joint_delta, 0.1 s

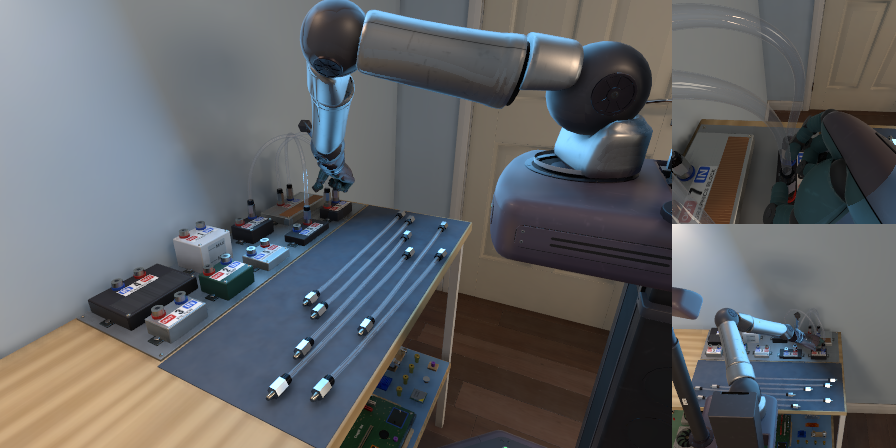R joints -19 78 -51 85 10 10 119, 643 -260 87, 56 -14 -81, -26 -97 -1, 14, tips 17 26 106, 17 67 108, 6 43 74, -10 40 65, -21 39 59. Torso joints 755. Base. Camera 85 650 451, 46 -79 -40, -87 -49 -3

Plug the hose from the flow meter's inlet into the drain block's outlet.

R503498501503499496498493t500505500i501495500m500500499r500501501l500500499 B500500500
